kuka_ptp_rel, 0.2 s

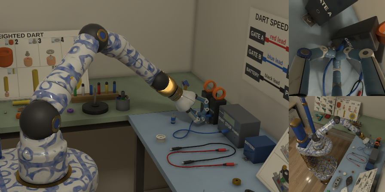R joints -43 55 -29 85 -62 12 166, 737 180 34, 76 -17 -63, 10 -93 36, 1, tips 0 -10 133, 4 3 131, -10 5 134. Torso joints 473. Base. Camera -169 -1089 722, 42 83 -37, 90 -44 3

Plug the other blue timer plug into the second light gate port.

PTP_REL {A1 0.87, A2 0.49, A3 0.55, A4 -1.55, A5 2.76, A6 0.39, A7 -3.24}
GRIP(0.0)
